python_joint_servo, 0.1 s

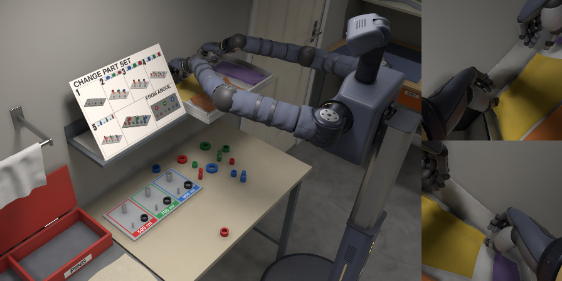R joints 79 14 -67 59 32 -58 45, 796 -73 452, 34 1 -94, 94 7 34, 21, tips 15 29 125, 21 64 125, 4 65 125, -13 65 122, -27 67 109. L joints 97 23 -103 60 71 -32 34, 794 107 454, 33 -7 -94, -89 32 -33, 21, tips 16 -29 124, 21 -65 125, 4 -64 125, -13 -65 122, -27 -67 109. Torso joints 901. Base. Camera -315 1376 1431, 46 -64 -62, -79 -61 4
right.servo_j([1.378, 0.237, -1.170, 1.035, 0.560, -1.007, 0.786])
right.gripper.move(0.021)
right.move_thumb(0.015, 0.029, 0.125)
right.move_index(0.021, 0.064, 0.125)
right.move_middle(0.004, 0.065, 0.125)
right.move_ring(-0.013, 0.065, 0.122)
right.move_little(-0.027, 0.067, 0.109)
left.servo_j([1.689, 0.398, -1.803, 1.052, 1.237, -0.563, 0.587])
left.gripper.move(0.021)
left.move_thumb(0.016, -0.029, 0.124)
left.move_index(0.021, -0.065, 0.125)
left.move_middle(0.004, -0.064, 0.125)
left.move_ring(-0.013, -0.065, 0.122)
left.move_little(-0.027, -0.067, 0.109)
torso.move(0.901)
base.move(0.000, 0.000, 0.000)

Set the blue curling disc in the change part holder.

right.servo_j([1.378, 0.236, -1.170, 1.033, 0.561, -1.006, 0.785])
right.move_thumb(0.015, 0.028, 0.124)
right.move_index(0.021, 0.065, 0.125)
right.move_ring(-0.013, 0.064, 0.121)
left.servo_j([1.689, 0.398, -1.802, 1.051, 1.238, -0.563, 0.585])
left.move_thumb(0.015, -0.029, 0.124)
left.move_middle(0.004, -0.065, 0.125)
left.move_little(-0.028, -0.068, 0.109)
